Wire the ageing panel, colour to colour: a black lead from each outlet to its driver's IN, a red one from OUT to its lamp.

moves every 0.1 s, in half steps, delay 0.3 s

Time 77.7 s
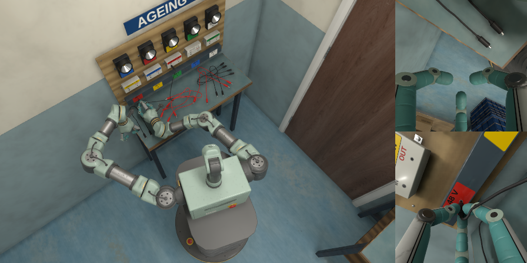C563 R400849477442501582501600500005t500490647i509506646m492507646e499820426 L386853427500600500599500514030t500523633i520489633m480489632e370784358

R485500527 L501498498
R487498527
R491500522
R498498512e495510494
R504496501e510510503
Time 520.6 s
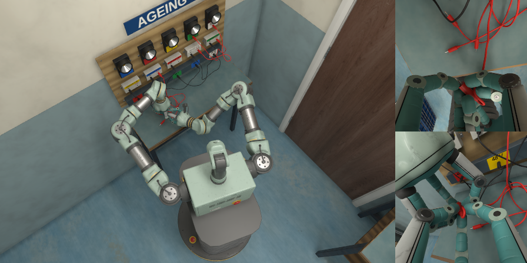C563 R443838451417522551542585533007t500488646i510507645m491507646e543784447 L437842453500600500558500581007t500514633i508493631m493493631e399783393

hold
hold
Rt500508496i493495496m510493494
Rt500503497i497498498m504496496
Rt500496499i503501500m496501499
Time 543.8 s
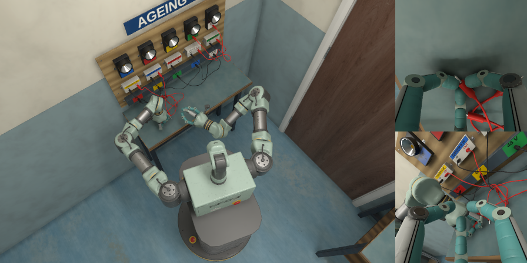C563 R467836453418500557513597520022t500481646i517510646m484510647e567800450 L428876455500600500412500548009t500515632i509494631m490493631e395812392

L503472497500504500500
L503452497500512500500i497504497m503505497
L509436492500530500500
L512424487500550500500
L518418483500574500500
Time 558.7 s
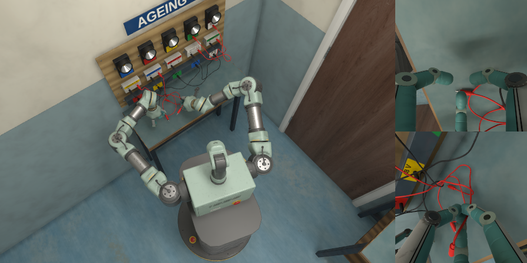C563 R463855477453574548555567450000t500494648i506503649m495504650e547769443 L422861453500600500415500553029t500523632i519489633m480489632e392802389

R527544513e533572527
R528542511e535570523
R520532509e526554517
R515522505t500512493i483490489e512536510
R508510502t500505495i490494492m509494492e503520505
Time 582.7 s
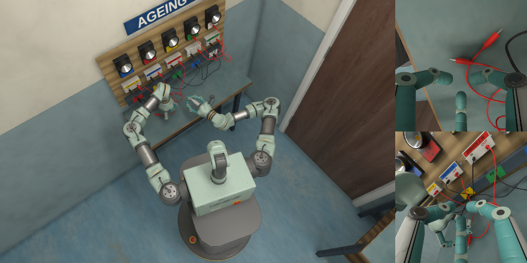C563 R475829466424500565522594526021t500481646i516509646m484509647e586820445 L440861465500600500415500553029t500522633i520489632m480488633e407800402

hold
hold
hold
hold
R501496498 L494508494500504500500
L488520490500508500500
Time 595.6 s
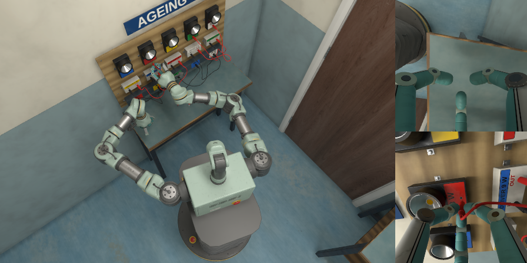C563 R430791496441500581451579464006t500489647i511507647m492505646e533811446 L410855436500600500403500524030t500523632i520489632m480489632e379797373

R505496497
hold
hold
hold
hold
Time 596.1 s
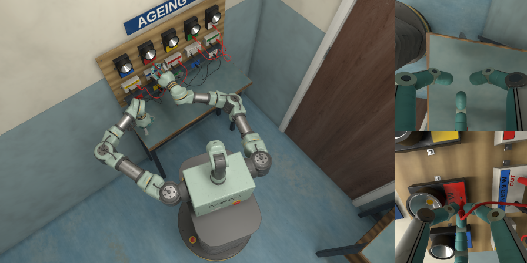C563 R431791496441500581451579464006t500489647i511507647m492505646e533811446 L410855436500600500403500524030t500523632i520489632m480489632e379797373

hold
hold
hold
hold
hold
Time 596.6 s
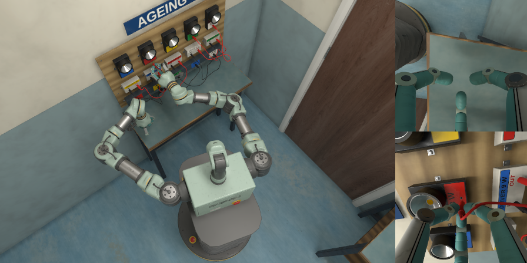C563 R431791496441500581451579464006t500489647i511507647m492505646e533811446 L410855436500600500403500524030t500523632i520489632m480489632e379797373

hold
hold
hold
hold
hold
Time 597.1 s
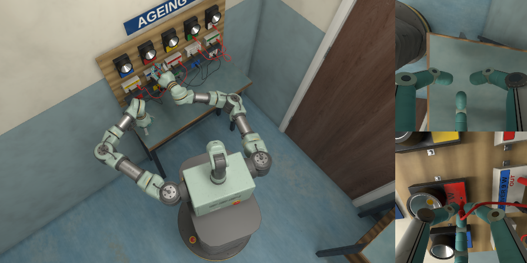C563 R431791496441500581451579464006t500489647i511507647m492505646e533811446 L410855436500600500403500524030t500523632i520489632m480489632e379797373

hold
Rt500512494i485490491m513492491
Rt500518489i477486484m521487484
Rt500521487i474484480m525485480
Ri474484480
Rt500521487
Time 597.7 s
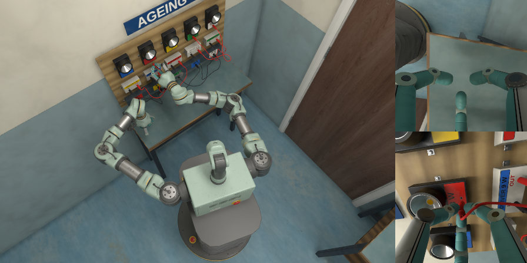C563 R431791496441500581451579464006t500489647i511507647m492505646e533811446 L410855436500600500403500524030t500523632i520489632m480489632e379797373

hold
hold
hold
R499498502503500503500
R494498506506498506500
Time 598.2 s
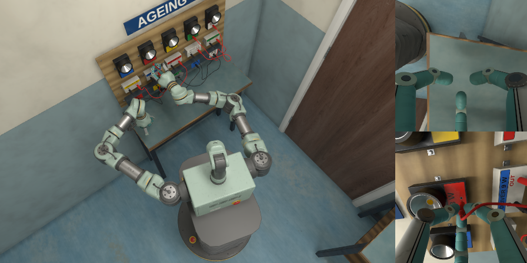C563 R431791496441500581451579464005t500489646i510507646m493505646e533811446 L410855436500600500403500524030t500523632i520489632m480489632e379797373

R490498512
R489496513
R491496514
R491496514
R488498517
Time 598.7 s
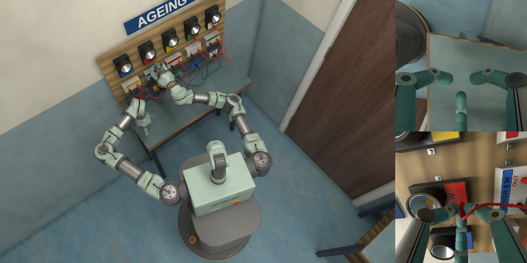C563 R429791498441496580449579466005t500489646i510507646m493505646e532811446 L410855436500600500403500524030t500523632i520489632m480489632e379797373

R487500521
R486500525t500519489i476485483m522486483
R485500527t500521488i474484480m524485481
R486500523
R491502514
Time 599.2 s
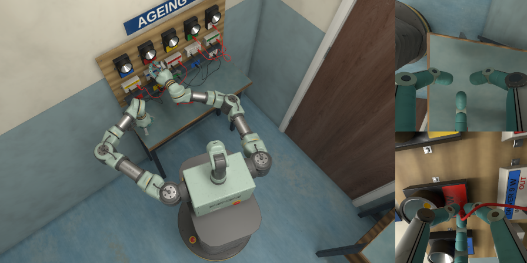C563 R427791501440496580449579466005t500490646i510507646m493505646e529810445 L410855436500600500403500524030t500523632i520489632m480489632e379797373

R501500504
R508498496
R508498494
hold
hold
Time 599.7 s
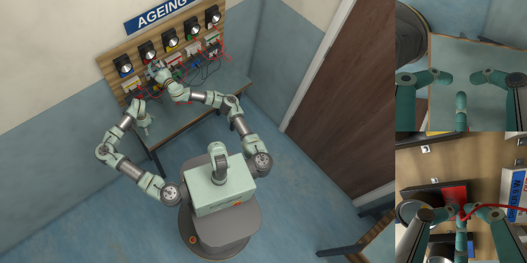C563 R426791502440496580449579466005t500489646i510507646m493505645e528810445 L410855436500600500403500524030t500523632i520489632m480489632e379797373

L503494497502500501500
Rt500519489i477486484m522487484
Rt500521488i475485482m523486482
Rt500521487i474484481m524486481
Rt500515491i481488487m517490487
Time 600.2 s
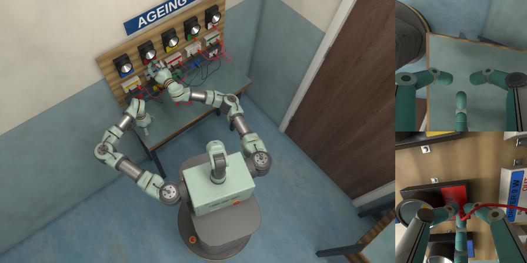C563 R426791502440496580449579466005t500489647i510507646m493505646e529810445 L409855436500600500403500524030t500523632i520489632m480489632e379797373

Rt500503497i494495495m503498496
Rt500495500i504501500m493503501
Rt500494500i505502500m492504501
R506496495t500494501i506502501m492505502
Rt500497501m496502501
Rt500499500m499501500
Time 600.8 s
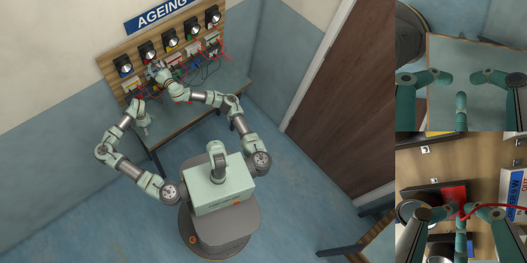C563 R426791502440496580449579466013t500485646i513508646m488507646e529810445 L409855436500600500403500524030t500523632i520489632m480489632e379797372

Rt500501500i503501500
hold
hold
R507496492
R513496485t500498500i502501501m499500500
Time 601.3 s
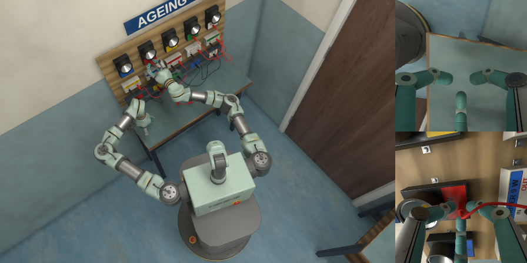C563 R426791502440496580449579466020t500482647i516509646m484509647e529810445 L409855436500600500403500524030t500523632i520489632m480489632e379797372

R525498468i502501501
R538498451
R556498429
R567498414
R580504406503498499500i501499500
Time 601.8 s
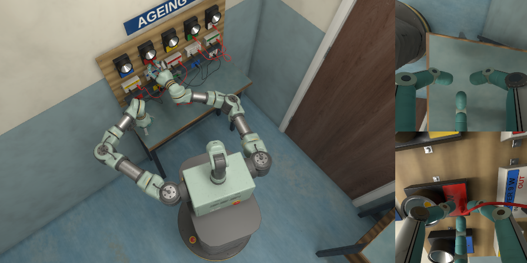C563 R429791498440496580449579466023t500481647i517510647m484509647e532812446 L409855436500600500403500524030t500523632i520489632m480489632e379797372

R588512406506494495500i499499500e570534510
R598530415509486492500
R609548427514480488500
R617568440518472483500
R622582450521468479500
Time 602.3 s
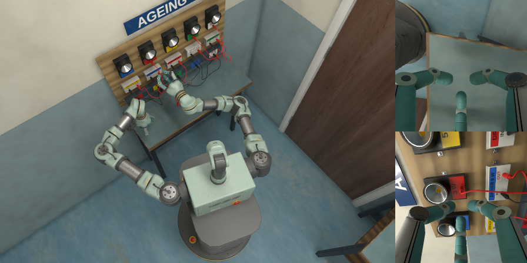C563 R445793479438496578452581466023t500481647i518510647m484509647e546820448 L409855436500600500403500524030t500523632i520489632m480489632e379797372

R621596462519466479500
R615606473519468479500
R607616485519470481500
R600620494518472483500
R589616498516476484500
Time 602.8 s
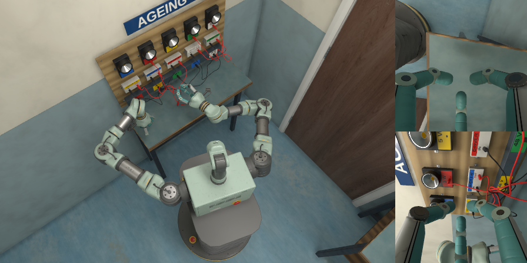C563 R470811469422496562470590469022t500481647i517509647m484509647e583826444 L410855436500600500403500524030t500523632i520489632m480489632e379797372

R578604499513478485500
R557576499510484488500
R539552497507488492500
R520524498
L501498498
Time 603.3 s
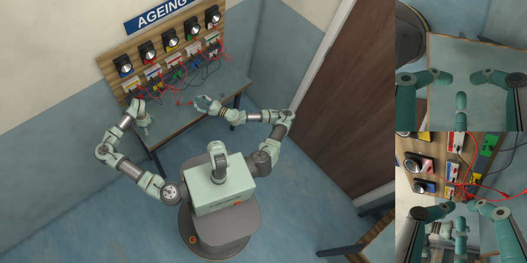C563 R488835468412499548486596476022t500481647i517509647m484509647e609832430 L410855436500600500403500524030t500523632i520489632m480489632e379797372

hold
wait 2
R501498498
B501496500
B505485500
B511469499
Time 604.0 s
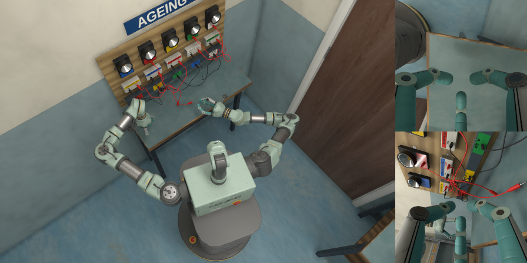C563 R490839468411500545489597477022t500481647i517509647m484509647e612833428 L410855436500600500403500524030t500523632i520489632m480489632e379797373

B515456499
B517449499
R508500502 B517450499
B514459499
B509474499
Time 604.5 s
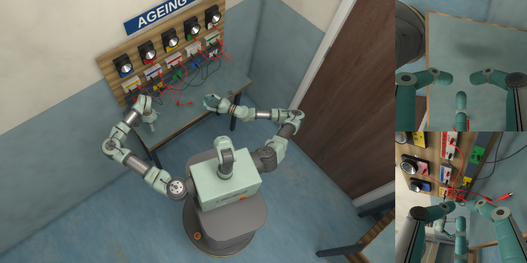C563 R504839478411500546488597477022t500481647i517509647m484509647e625834437 L423855447500600500403500524030t500523632i520489632m480489632e392797383

hold
hold
hold
hold
hold
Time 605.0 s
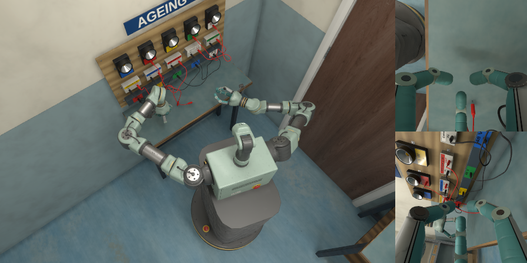C563 R515839486411500546488597477022t500481647i517509647m484509647e635833445 L434855454499600500403499524030t500523632i520489632m480489632e402797390

hold
hold
hold
hold
hold
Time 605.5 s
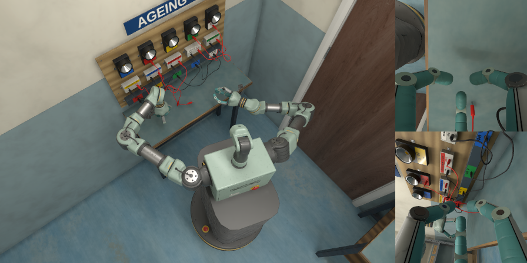C563 R514839486411500546488597477022t500481647i517509647m484509647e635833445 L434855454500600500403500525030t500523632i520489632m480489632e402797391

hold
hold
L517500499500490500500
L535502501500480500500
L568504505500460500500
L594506513500442500500
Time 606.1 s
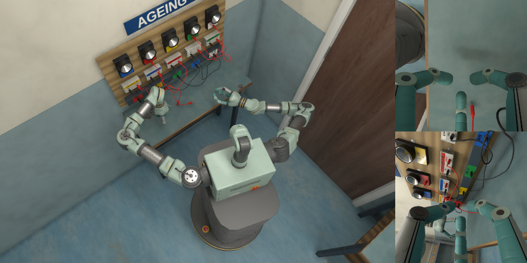C563 R514839486411500546488597477022t500481647i517509647m484509647e635833445 L434855454500600500403500523030t500523632i520489632m480489632e402797391

L616512526500426500500
L622514538502418501500
L620516550502414501500
L614514559501412503500
L602514568500416508500
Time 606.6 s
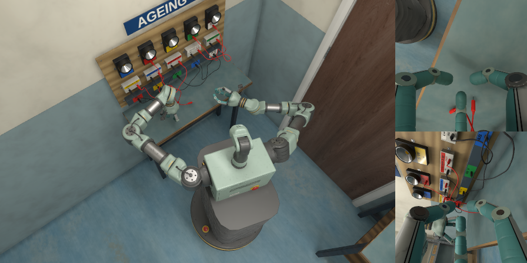C563 R514839486411500546488597477022t500481647i517509647m484509647e635833445 L453857458499600500402499482030t500523632i520489632m480489632e410802402

L590514572498422514500
L579512577496432520500
L565512579495440522500
L544508575496454520500
L520508569498468514500
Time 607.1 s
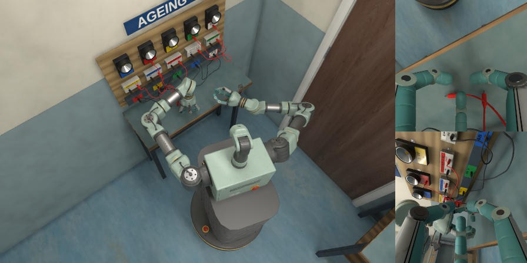C563 R514839486411500546488597477022t500481647i517509647m484509647e635833445 L473861471494600497426494433030t500523632i520489632m480489632e427806417

L496504560500482506500
L481504553501492503500
L479500540
L485500527
L492498512
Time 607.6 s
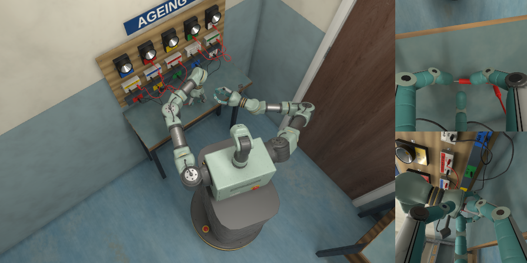C563 R514839486411500546488597477022t500481647i517509647m484509647e635833445 L479863488485598491450484415030t500523632i520489632m480489632e454804430

hold
hold
hold
hold
hold
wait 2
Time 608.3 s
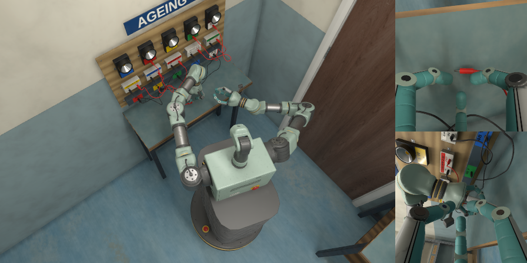C563 R514839486411500546488597477022t500481647i517509647m484509647e635833445 L477863492484598492449485415030t500523632i520489632m480489632e458804431

hold
L494506494503498497500
L488518492504496493500
L481534488508494488500
L479544487509494484500
L483546488
L488542492504498493500
L495530494
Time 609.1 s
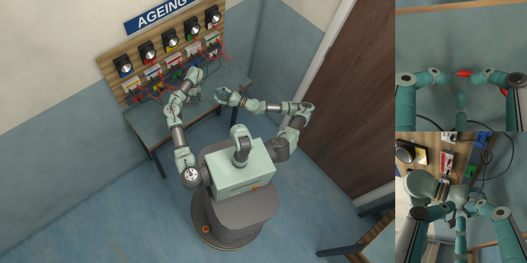C563 R514839486411500546488597477022t500481647i517509647m484509647e635833445 L475868491490599495451490413030t500523632i520489632m480489632e451808429

L497522495t500496500i497502500m503502500
L499510497t500495500i496502500m504502500
L497508497i496502500m504502500
Lt500496500i496502500m504502500
L499502497t500497500i496502500m504503500
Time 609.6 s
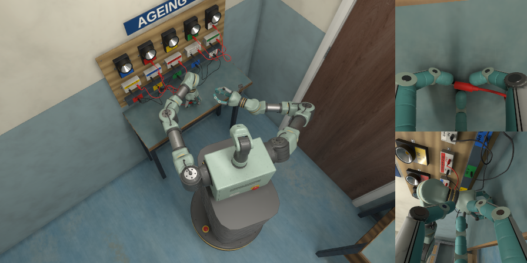C563 R514839486411500546488597477022t500481647i517509647m484509647e635833445 L473875490493600496452493413026t500521632i519490632m482489632e448813428

Lt500497500i496502500m504503500
Lt500496500i496502501m504503500
Lt500496500i501499501m500499500
Lt500500499i498500499m503501498
L497502495t500499498i496502497m506503496
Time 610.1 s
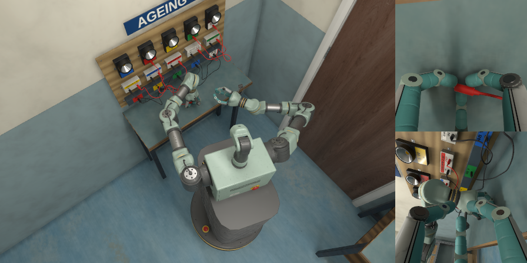C563 R514839486411500546488597477022t500481647i517509647m484509647e635833445 L473876490493600497451494413014t500515633i513493632m487493633e448814428

Lt500497496i493503495m509505494
Lt500497497i493503496m508504495
Lt500497498i494502497m507502496
Lt500498499i494501498
Li495501498m506502497
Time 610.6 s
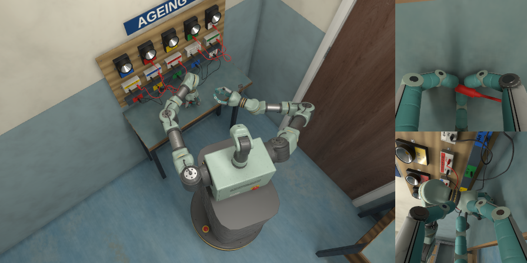C563 R514839486411500546488597477022t500481647i517509647m484509647e635833445 L473876490493600496452494413011t500514631i512494630m488494631e448814428

Lt500499500i498500499m502501499
L499496497t500501500i501500500m499500500
L499496497497500503500t500502500i502499500m499499500
L501494498495500509500t500503500i502498500m498498500
L501492496491500514500t500504500i503498500m497498500
L501490496490500518500
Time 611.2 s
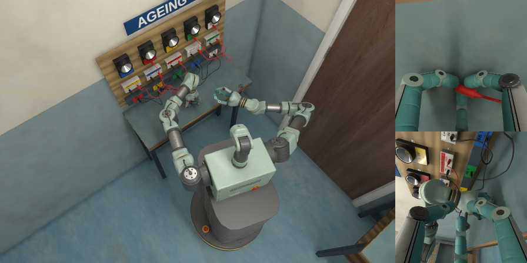C563 R514839486411500546488597477022t500481647i517509647m484509647e635833445 L473876490493600496452493413013t500514631i513494631m487494632e448814428

Lm498499500
Lt500501500i501498501m498498500
L499496497499500502500t500502501i501498502m499498501
Li501498502
Li501499501
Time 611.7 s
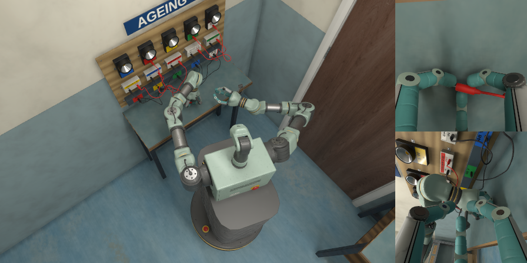C563 R514839486411500546488597477022t500481647i517509647m484509647e635833445 L473875490484598491453484413020t500518631i516492631m484492632e455811430

hold
hold
Lt500495500i496502500m504502500
L497498495
Lt500495500i496502500m504503500
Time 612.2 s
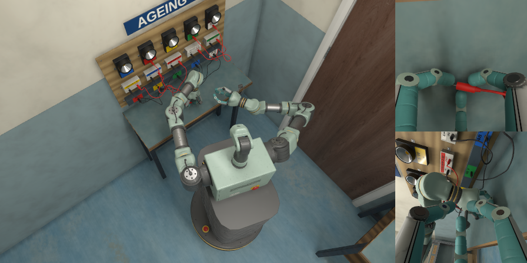C563 R514839486411500546488597477022t500481647i517509647m484509647e635833445 L473875490483598490453483413024t500520632i517490632m483490633e456811430

Lt500496500i496502500m504503500
L499498496t500501500i496502500m500500499
Lt500502500i496503500m499500499
Lt500500499i499500500m502501499
L499498496t500496498i497501497m505503497
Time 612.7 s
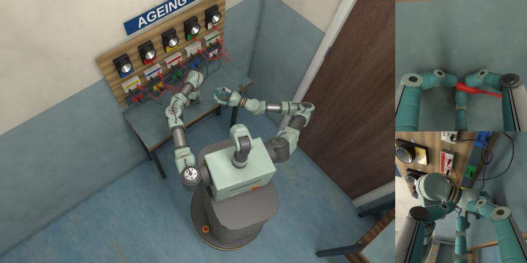C563 R514839486411500546488597477022t500481647i517509647m484509647e635833445 L473875490483598490453484413014t500515633i512493633m486492633e455811430

Lt500494498i495502496m508505496
Lt500494497i494503495m509505495
Lt500496498
Li495502497
hold
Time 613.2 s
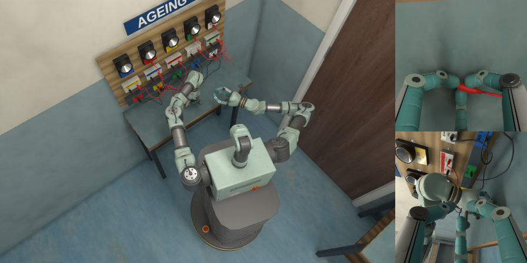C563 R514839486411500546488597477022t500481647i517509647m484509647e635833445 L473875490483598490453484413010t500514632i510495631m487493632e455811430

Li495501497
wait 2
L500492494
L503484490i495500498m508505495
L507468479504508493500
L511452466507518483500
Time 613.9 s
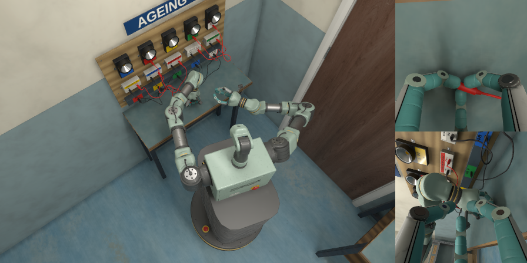C563 R514839486411500546488597477022t500481647i517509647m484509647e635833445 L473875490483598490453484413010t500513632i510496631m488492632e455811430

L510434449510538474500
L508424435511560472500
L503414430507582477500
L499410429502598486500
L491408436499606496500i495499498m508505494
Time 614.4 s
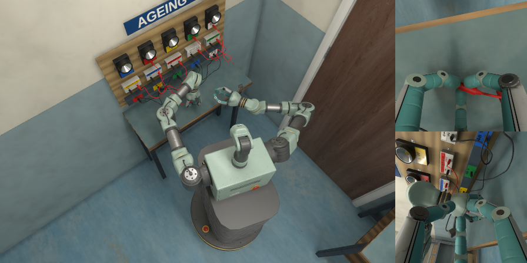C563 R514839486411500546488597477022t500481647i517509647m484509647e635833445 L475865483494600498436494423010t500513632i510496631m488492632e440808425

L483412440498612499500
L474416448497612501500
L468422454498612499500
L464430461498612499500e470444468
R497496497 L462440467498614499500
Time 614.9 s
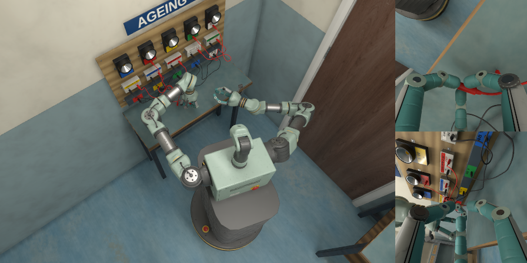C563 R514839486411500546488597477022t500481647i517509647m484509647e635833445 L474847470499600501401499490010t500513632i510495631m488492632e427794417

R488496490 L462450475497614501500
R474494483497500501500 L462458482499614502500i495498499
R449490467 L461466486499612502500
R425486453495502503500 L461470486500612500500
R400484437492502504500 L457476489498612499500
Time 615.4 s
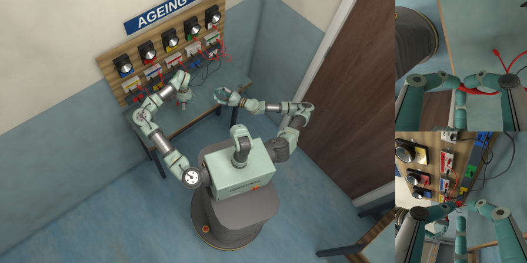C563 R512839485411500546488597477022t500481647i517509647m484509647e634834446 L466835464499600500426500567010t500513632i510495631m488492632e421782409

R384482430492502504500 L457482491498614499500
R375480425491500503500 L458490495500614500500
R373480424491502503500 L457494497500614500500
R373478423490502505500 L458498499500614500500
R376480421492502506500 L457498503500614500500
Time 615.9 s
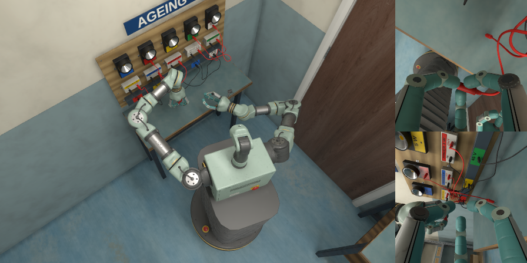C563 R492836473412500547485595472022t500481647i517509647m484509647e613839455 L457830462500600500500500600010t500513632i510495632m488492632e418775404

R386480429492502506500 L458502506500614500500
R400484437492502504500 L458506508500612500500
R425486453 L459508510502610501500
R449490467497500501500 L463508511502604501500
R476494482 L472506510501584503500
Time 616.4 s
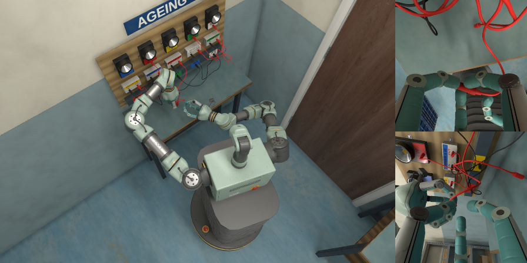C563 R466832458412500548482592466022t500481647i517509647m484509647e580847456 L448831463500600500574500567010t500513632i510495632m488492632e415773400

R492496491499500502500 L481502507499560502500
L493500502499532502500
L498498499500514500500
hold
hold
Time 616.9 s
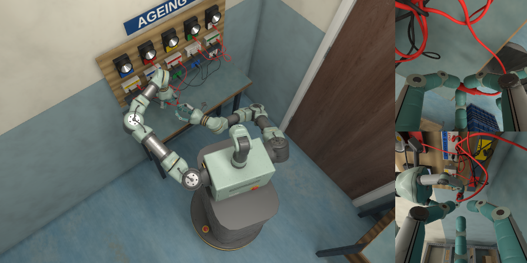C563 R459831453412500548481592465022t500481647i517509647m484509647e571849455 L441833465499600500599500516010t500513632i510495632m488492632e415773399

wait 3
L504496499
L506496500
hold
Li494498497m509506493
hold
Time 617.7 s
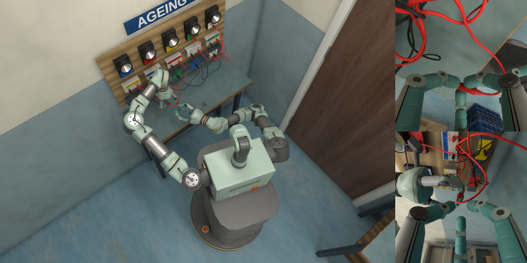C563 R459831453412500548481591465022t500481647i517509647m484509647e571849455 L441833465500600500599500515010t500513632i510495632m488492632e415773399

hold
B499504500
B495515500
R501498498 B489531499
L494498492 B484545498
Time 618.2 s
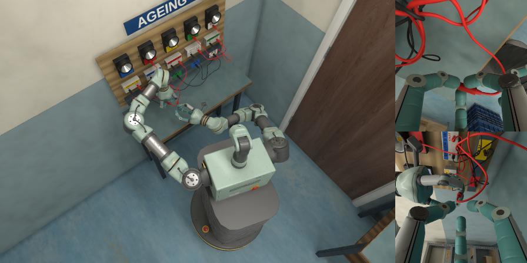C563 R459831453412500548481591465022t500481647i517509647m484509647e571849454 L441833465500600500599500515009t500513632i510495632m488492632e414773399

B482551498
B482549499
B486539499
B492523499
hold
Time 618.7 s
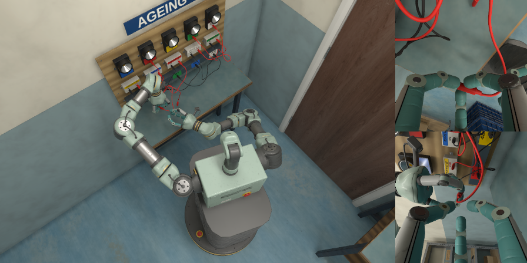C563 R444831441412500548481592465022t500481647i517509647m484509647e554849441 L426832453500600501599500515009t500513632i509495632m488492632e397773386

hold
hold
hold
hold
hold
